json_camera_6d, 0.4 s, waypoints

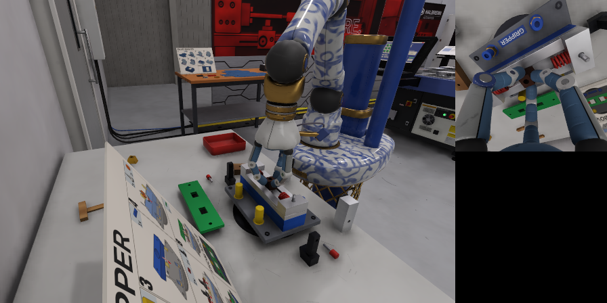R 102 64 542, -2 90 44, -57 35 -74, 15, tips 0 -19 146, 7 4 146, -17 10 146. Base. Camera 394, 2 -90 -44
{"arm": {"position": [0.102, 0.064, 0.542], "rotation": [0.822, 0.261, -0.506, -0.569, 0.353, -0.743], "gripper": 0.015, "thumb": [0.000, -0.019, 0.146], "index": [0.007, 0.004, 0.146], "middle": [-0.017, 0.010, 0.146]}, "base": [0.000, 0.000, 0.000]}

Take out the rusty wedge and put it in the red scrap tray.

{"arm": {"position": [0.098, 0.027, 0.541], "rotation": [0.844, 0.247, -0.477, -0.536, 0.361, -0.763], "gripper": 0.000, "thumb": [0.000, -0.014, 0.144], "index": [0.003, 0.001, 0.144], "middle": [-0.012, 0.007, 0.144]}, "base": [0.000, 0.000, 0.000]}
